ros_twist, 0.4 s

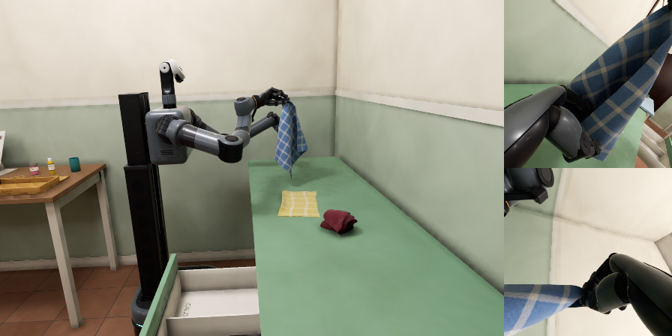R 607 11 1223, 97 -19 -17, 26 78 57, 0, tips 16 40 124, 24 50 125, 6 46 124, -14 43 56. L 603 44 1004, -46 -79 -41, -86 50 -1, 40, tips 17 -19 123, 26 -75 125, 6 -75 124, -13 -41 66. Base. Camera 366 -1622 1338, 4 96 -26, 100 -5 -4

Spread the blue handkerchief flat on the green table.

right_twist: {linear: {x: 0.000, y: 0.000, z: 0.000}, angular: {x: 0.00, y: 0.00, z: 0.00}}
right_gripper: {position: 0.000}
right_thumb: {thumb_x: 0.000, thumb_y: 0.000, thumb_z: 0.000}
right_index: {index_x: 0.000, index_y: 0.000, index_z: 0.000}
right_middle: {middle_x: 0.000, middle_y: 0.000, middle_z: 0.000}
right_ring: {ring_x: 0.000, ring_y: 0.000, ring_z: 0.000}
left_twist: {linear: {x: -0.001, y: -0.002, z: -0.027}, angular: {x: 0.01, y: 0.00, z: -0.20}}
left_gripper: {position: 0.040}
left_thumb: {thumb_x: 0.000, thumb_y: 0.000, thumb_z: 0.000}
left_index: {index_x: 0.000, index_y: 0.000, index_z: 0.000}
left_middle: {middle_x: 0.000, middle_y: 0.000, middle_z: 0.000}
left_ring: {ring_x: 0.000, ring_y: 0.000, ring_z: 0.000}
cmd_vel: {linear: {x: 0.000, y: 0.000}, angular: {z: 0.000}}
